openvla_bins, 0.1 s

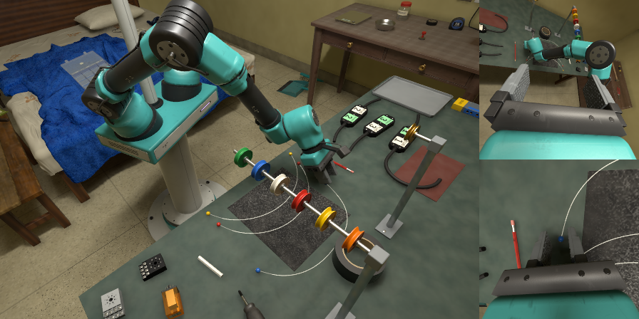R 265 49 851, 48 81 35, -62 59 -52, 30. L -38 -520 735, 36 89 -27, -82 17 -54, 94. Camera 689, -6 -71 -70

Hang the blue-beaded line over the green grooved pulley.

129 131 130 128 129 130 82 128 128 128 128 128 128 255
